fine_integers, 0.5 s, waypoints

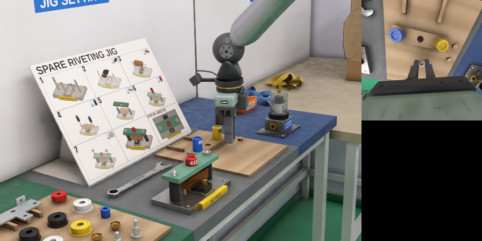R 498 248 47, 0 0 -100, 28 -96 0, 16. Camera -113 1349 495, 54 -78 -30, -83 -56 -4
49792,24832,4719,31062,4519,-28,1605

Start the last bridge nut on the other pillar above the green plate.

48929,31626,9255,26755,16391,-29,0
